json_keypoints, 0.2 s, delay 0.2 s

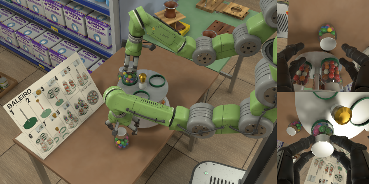R 612 -67 276, 16 5 -99, -28 96 0, 30, tips 19 -23 146, 18 23 146, -18 23 146, -18 -24 146. L 560 171 147, 1 -25 -97, 100 4 0, 79, tips 18 47 147, 18 -48 147, -18 -47 147, -18 47 147. Base. Camera 263 888 1197, 21 -65 -73, -95 -31 0
{"right": {"points": [593.4, -72.4, 394.0, 619.4, -90.7, 275.6, 605.3, -43.2, 275.6], "thumb": [18.9, -23.0, 145.8], "index": [18.4, 22.5, 146.2], "middle": [-18.4, 22.9, 146.1], "ring": [-18.4, -23.6, 146.1]}, "left": {"points": [558.9, 201.0, 263.6, 609.4, 173.5, 147.2, 510.6, 169.4, 147.3], "thumb": [18.3, 47.4, 146.6], "index": [18.4, -47.6, 146.7], "middle": [-18.4, -47.4, 147.1], "ring": [-18.4, 47.0, 146.8]}, "base": [0.0, 0.0, 0.000]}

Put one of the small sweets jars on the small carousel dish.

{"right": {"points": [594.7, -72.7, 394.0, 621.8, -94.6, 275.6, 605.0, -39.5, 275.6], "thumb": [18.9, -28.1, 145.9], "index": [18.4, 27.6, 146.4], "middle": [-18.4, 28.1, 146.4], "ring": [-18.4, -28.0, 146.4]}, "left": {"points": [571.5, 188.8, 249.8, 623.9, 173.1, 132.0, 525.2, 161.2, 131.6], "thumb": [18.4, 48.1, 147.3], "index": [18.4, -47.6, 147.0], "middle": [-18.4, -47.4, 147.0], "ring": [-18.4, 47.3, 146.8]}, "base": [-0.3, -0.1, 0.000]}
